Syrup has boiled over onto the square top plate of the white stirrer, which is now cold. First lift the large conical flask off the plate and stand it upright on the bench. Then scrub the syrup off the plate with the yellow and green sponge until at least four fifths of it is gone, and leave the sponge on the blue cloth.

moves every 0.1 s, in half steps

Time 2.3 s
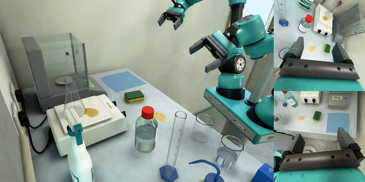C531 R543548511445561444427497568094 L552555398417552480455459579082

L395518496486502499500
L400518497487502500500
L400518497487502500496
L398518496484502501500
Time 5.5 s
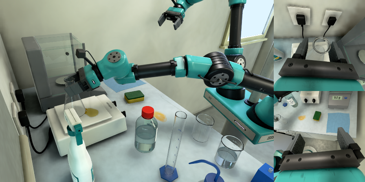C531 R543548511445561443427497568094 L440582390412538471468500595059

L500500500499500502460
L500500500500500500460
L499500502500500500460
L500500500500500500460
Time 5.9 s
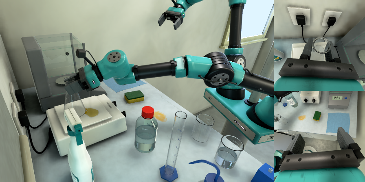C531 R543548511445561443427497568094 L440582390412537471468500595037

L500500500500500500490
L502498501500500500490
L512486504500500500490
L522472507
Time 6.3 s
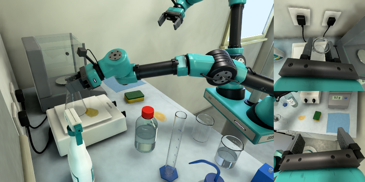C531 R543548511445561443427497568094 L441580391412537470468500595037

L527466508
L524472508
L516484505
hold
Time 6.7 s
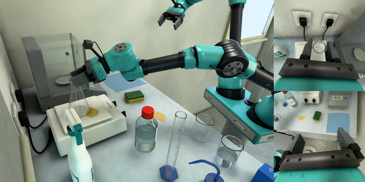C531 R543548511445561443427497568094 L446575392412537471469500595038

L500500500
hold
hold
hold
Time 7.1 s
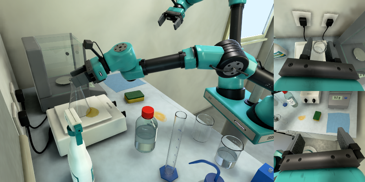C531 R543548511445561443427497568094 L446575392412537471469500595038

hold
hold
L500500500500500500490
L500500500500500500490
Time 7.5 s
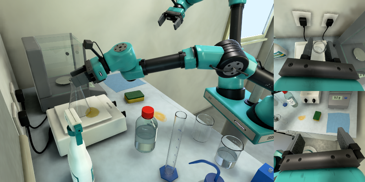C531 R543548511445561443427497568094 L446575392412537471469500595036

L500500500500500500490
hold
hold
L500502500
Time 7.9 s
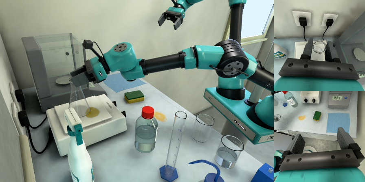C531 R543548511445561443427497568094 L446575392412537471469500595036

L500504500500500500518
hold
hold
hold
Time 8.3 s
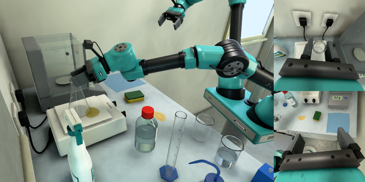C531 R543548511445561443427497568094 L446575392412537471469500595036

hold
hold
hold
hold
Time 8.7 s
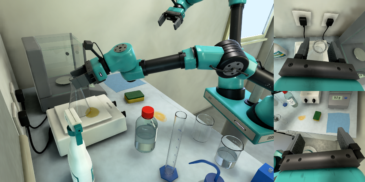C531 R543548511445561443427497568094 L446575392412537471469500595054

hold
hold
L497504500
L492516497
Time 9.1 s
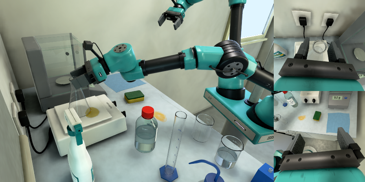C531 R543548511445561443427497568094 L445576392412537471469500595054

L489528494
L489530494
L490526497
L494514498
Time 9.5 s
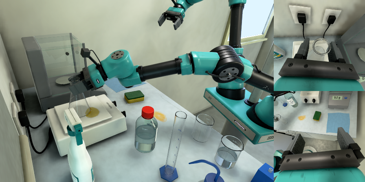C531 R543548511445561443427497568094 L443582391412537471469500595054

hold
L500500497
L500500497500500500460
L500500500500500500460
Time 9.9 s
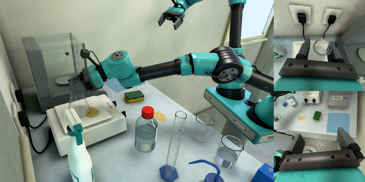C531 R543548511445561443427497568094 L443582391412537471469500595045

L500500500500500500460
L500500500500500500460
hold
hold
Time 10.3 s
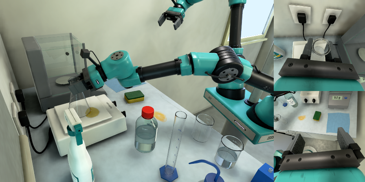C531 R543548511445561443427497568094 L443582391412537471469500595037

L504496501
L514484505
L524470508
L527466510
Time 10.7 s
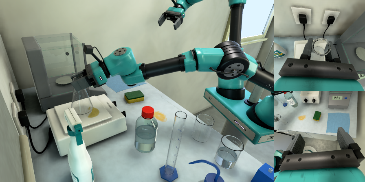C531 R543548511445561443427497568094 L447578392412537471468500595037

L524472508
L512486504
hold
hold
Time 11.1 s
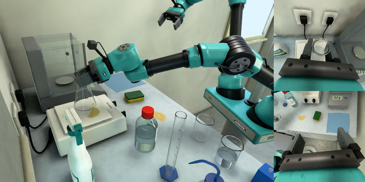C531 R543548511445561443427497568094 L449575393412537471469500595037

L500498500
hold
hold
hold
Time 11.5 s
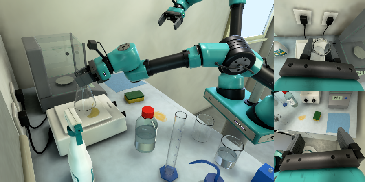C531 R543548511445561443427497568094 L449575393412537471469500595037

hold
hold
hold
hold
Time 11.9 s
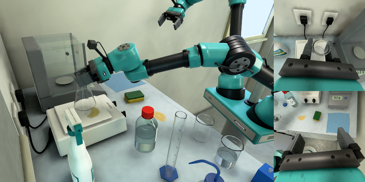C531 R543548511445561443427497568094 L449575393412537471469500595037

hold
hold
hold
hold
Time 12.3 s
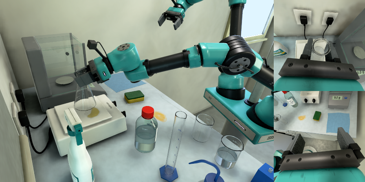C531 R543548511445561443427497568094 L449575393412537471469500595037

hold
L525500504500496500500
L553498510500494500500
L577494511500492500500
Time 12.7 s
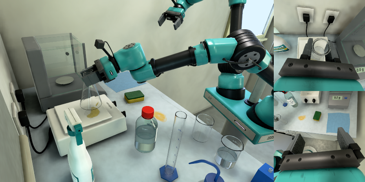C531 R543548511445561443427497568094 L457575394413537468466500594037

L589500515501490498500
L596498515500490500500
L598498516500490500500
L599498515501490498500
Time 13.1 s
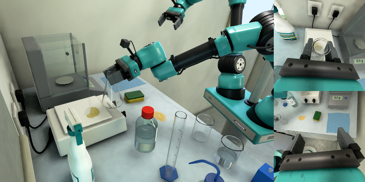C531 R543548511445561443427497568094 L478575398415537462459500591037

L598500516501490498500
L599506515500490500500
L597514511500490500500
L594528505500490500500
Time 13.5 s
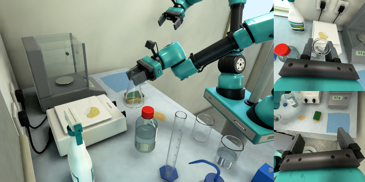C531 R543548511445561443427497568094 L500577400418537456452500588037

L589542502501492498500
L580556497500494497500
L572566494498494499500
L564574491
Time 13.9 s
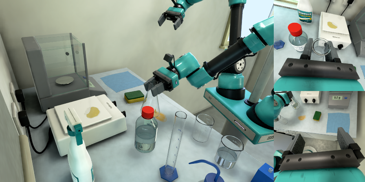C531 R543548511445561443427497568094 L517590400420537452449500586037

L560576490500498500500
L543570492
L527562498
L512550497
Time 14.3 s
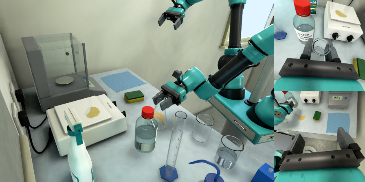C531 R543548511445561443427497568094 L525604398421537452448500585037

L504538498
L500520500
L500506500
hold
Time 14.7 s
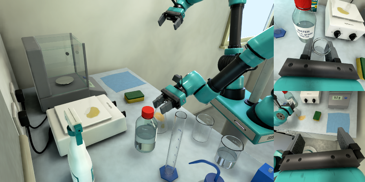C531 R543548511445561443427497568094 L525607398421537452448500585037

L500506500501498498500
hold
L500506500501500498500
hold
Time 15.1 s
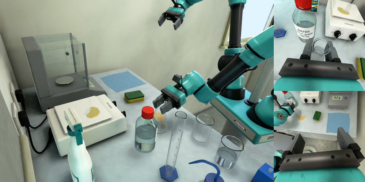C531 R543548511445561443427497568094 L525607398421537451447500585037

hold
hold
hold
hold
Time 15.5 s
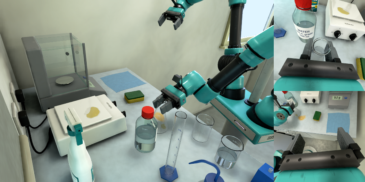C531 R543548511445561443427497568094 L525607398421537451447500585037

L500506500501500498525
hold
hold
hold
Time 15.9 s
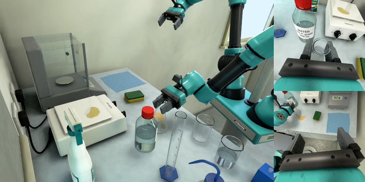C531 R543548511445561443427497568094 L525607398421537451447500585037

hold
hold
hold
hold
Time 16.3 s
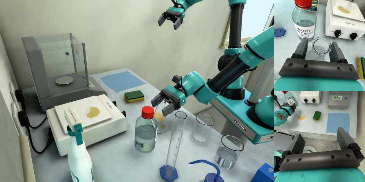C531 R543548511445561443427497568094 L525608398421538451447500585062

L508498506500500500505
L530494520
L546492539500500500507
L540496563502502497500
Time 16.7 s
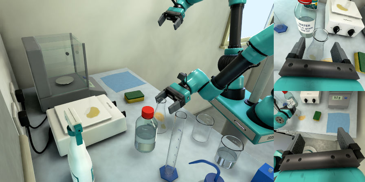C531 R543548511445561443427497568094 L531607402421538451447500585074

L519502584503506492505
L486512592506508489500
L459522594508508486504
L447522593508508486500
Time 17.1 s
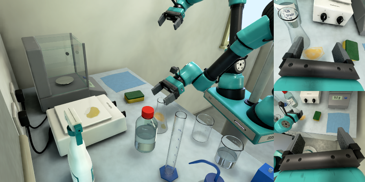C531 R543548511445561444427497568094 L528610424422547458453500588083

L449522592505508486504
L450522593505510486500
L450522593508510486505
L450522593508508486500
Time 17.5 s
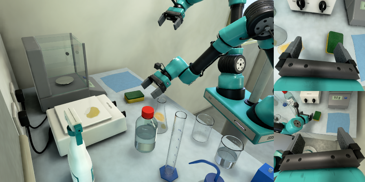C531 R543548511445561444427497568094 L517615445425557466459501591092

L455520584507508488500
L464516568506508492500
L476510545504504495500
L488504523502502497500
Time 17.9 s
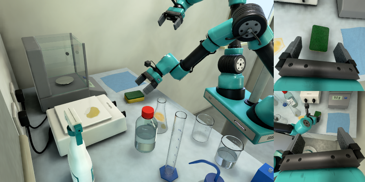C531 R543548511445561443427497568094 L510618458428563471462500593092

hold
hold
hold
L488514493500500500497
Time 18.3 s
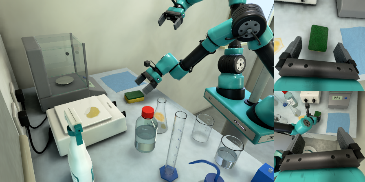C531 R543548511445561443427497568094 L509618458428563471463500593092

L474528488500500500490
L466538485500500497500
L465538486500502497485
L467534488
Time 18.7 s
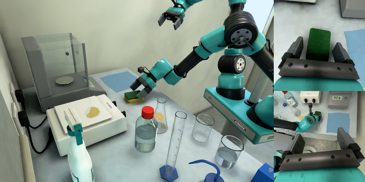C531 R543548511445561443427497568094 L502626455429564471463501593080

L473528490
L484516495
hold
hold
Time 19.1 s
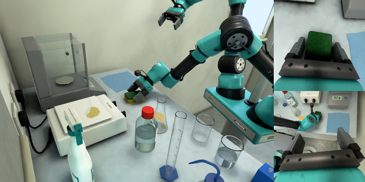C531 R543548511445561443427497568094 L499629454429564471463501593077

L501500498500500500460
L501500498500500500460
L500500500500500500460
hold
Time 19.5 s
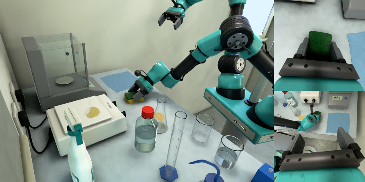C531 R543548511445561443427497568094 L499629454429564471463501593052

hold
hold
hold
hold
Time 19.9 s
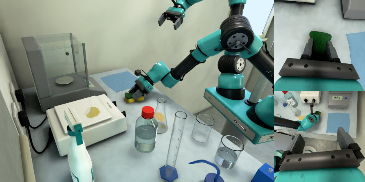C531 R543548511445561443427497568094 L499629454429564471463501593035

hold
hold
L498478496
L494454491
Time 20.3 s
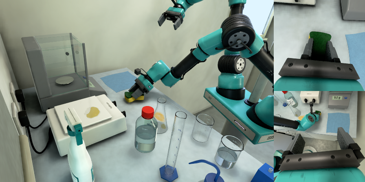C531 R543548511445561443427497568094 L499625453429564471463501593035

L480436473
L469434454
L463432440
L458438436501502498500
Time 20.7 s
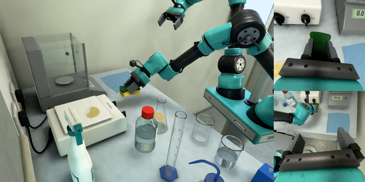C531 R543548511445561443427497568094 L492611443429564472464501593035

L456442435
L458446433
L454452428
L451462423
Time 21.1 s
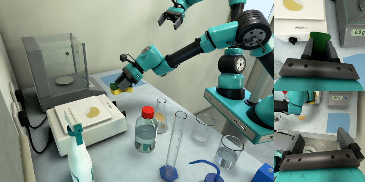C531 R543548511445561443427497568094 L483601430429565473464500593035

L449476419499502502500
L450486420
L450496417
L449502419
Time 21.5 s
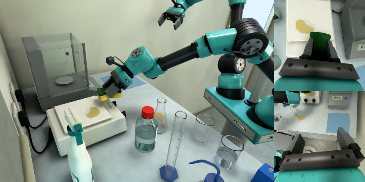C531 R543548511445561443427497568094 L470597409428564473465500594035

L447504418
L450506420500500500500
L456514432
L464524448500502500500
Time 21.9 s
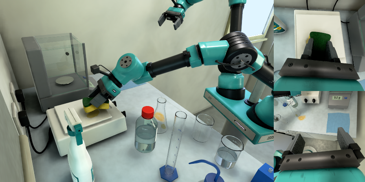C531 R543548511445561443427497568094 L460599395428564473465500594035

L476532472
L487532488
L494518498
L498510499
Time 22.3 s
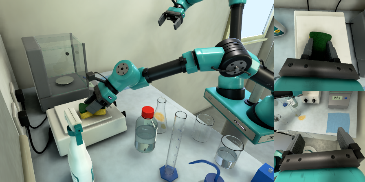C531 R543548511445561443427497568094 L457604390428564474466500594035

hold
hold
hold
hold
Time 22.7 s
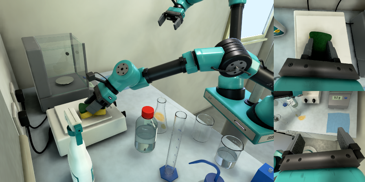C531 R543548511445561443427497568094 L457604390428564474466500594035

hold
hold
hold
hold
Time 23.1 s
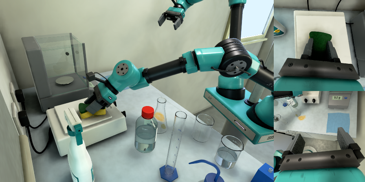C531 R543548511445561443427497568094 L457604390428564474466500594035

hold
hold
hold
hold
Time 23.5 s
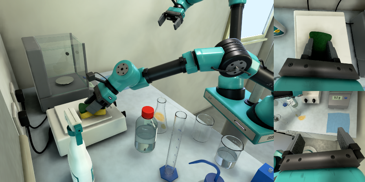C531 R543548511445561443427497568094 L457604390428564474466500594035

hold
hold
hold
hold
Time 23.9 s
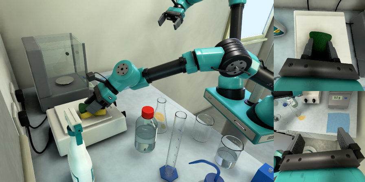C531 R543548511445561443427497568094 L457604390428564474466500594035

hold
hold
hold
hold
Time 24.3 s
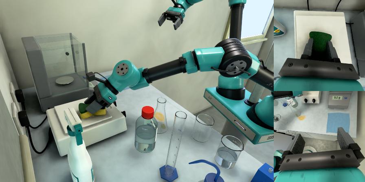C531 R543548511445561443427497568094 L457604390428564474466500594035

L504506488
L508506476
L511506468
L510506473
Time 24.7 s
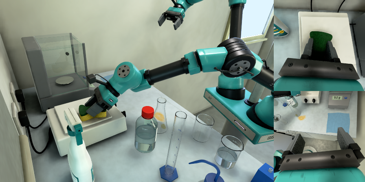C531 R543548511445561443427497568094 L459604386428564474466500594035

L502506497500498500500
L495506526
L491506546
L488506556
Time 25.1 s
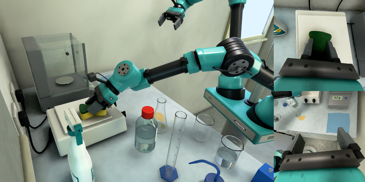C531 R543548511445561443427497568094 L458604391428564473465500594035

L488506553
R500500500 L490506543
L499506512
L508506479
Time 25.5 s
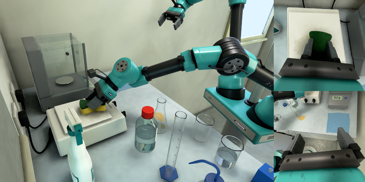C531 R543548511445561443427497568094 L456604397428564473466501594035

L514506458
L518506446
L517506448
R500500500 L511506458
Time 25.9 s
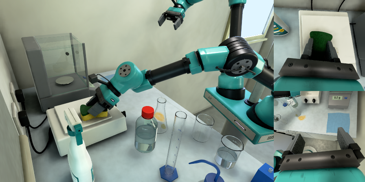C531 R543548511445561443427497568094 L460604386428564474466500594035

L497506490
L483506522
L474506545
L468506556
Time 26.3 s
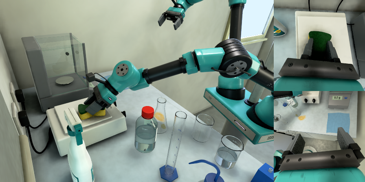C531 R543548511445561443427497568094 L457604389428564473465500594035

L469506554
L476506542
L494506508
L511506476
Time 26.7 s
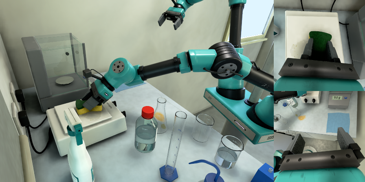C531 R543548511445561443427497568094 L453604396428564473466500594035

L519506454
L525506444
L524506445
L518506459
